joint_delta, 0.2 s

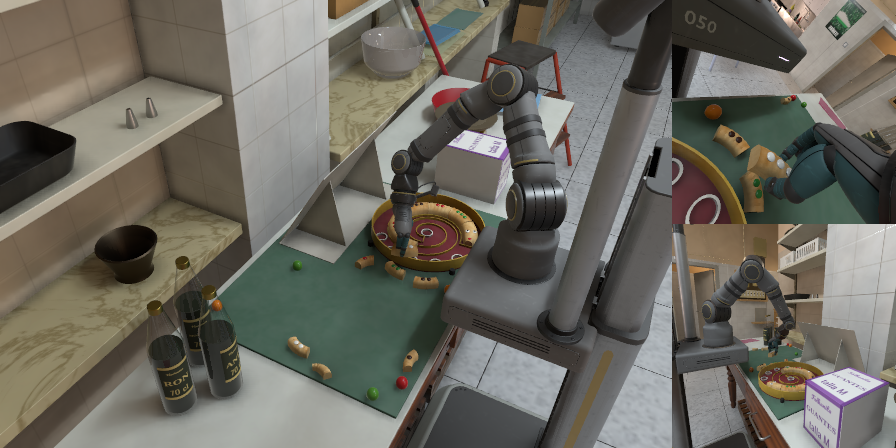R joints 58 44 45 118 0 50 -125, 348 -8 98, 0 0 -100, -31 95 0, 12, tips 12 22 104, 13 55 106, 5 38 53. Torso joints 581. Base. Camera -60 1059 1045, 39 -69 -61, -87 -49 0

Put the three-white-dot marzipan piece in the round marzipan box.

R548526454447437580413488t503513497i502487496m500500500 B500500500
